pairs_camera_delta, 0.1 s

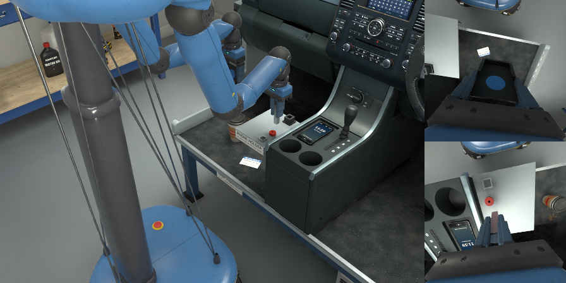R 237 -107 1692, 5 79 61, -63 -45 63, 15. L 82 -263 1824, 5 79 61, -63 -45 63, 75. Base. Camera 1051, -5 -79 -61

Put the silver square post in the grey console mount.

R: position x=+33 y=-22 z=+22 rotation rx=+0.6 ry=+0.2 rz=-0.3 grip=-15 | L: position x=+0 y=+0 z=+0 rotation rx=-0.1 ry=+0.1 rz=+0.1 grip=-10 | base forward=+0 left=+0 turn_left=+0.0
